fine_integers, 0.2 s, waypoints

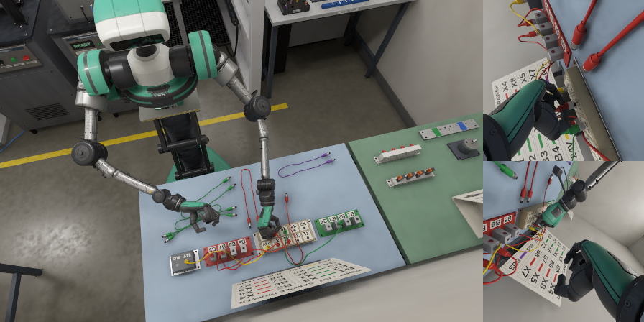R 634 83 1067, 95 25 -17, -26 97 0, 14, tips 17 27 107, 17 67 108, 7 43 75, -10 40 66, -22 39 59. L 687 335 907, 76 45 -46, -49 87 4, 3, tips 18 -34 106, 19 -58 108, 6 -45 63, -10 -43 56, -22 -42 50. Base. Camera 887 168 2021, -46 9 -88, 24 97 -3
63400,8282,106683,-2233,17305,1942,1384,1691,2652,10667,1746,6728,10776,651,4346,7456,-1003,4010,6594,-2161,3942,5934,68669,33451,90692,-5039,20090,3614,254,1823,-3385,10580,1916,-5778,10797,643,-4501,6257,-978,-4334,5551,-2186,-4183,5048,0,0,0

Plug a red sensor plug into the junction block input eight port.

63469,8329,106650,-2236,17312,1940,1407,1693,2647,10669,1744,6720,10778,653,4349,7379,-1004,4012,6608,-2142,3943,5935,68616,33566,90287,-5040,20126,3648,49,2000,-4526,10041,2060,-4470,10090,644,-4427,6314,-989,-4358,5534,-2126,-4121,5103,2,5,1
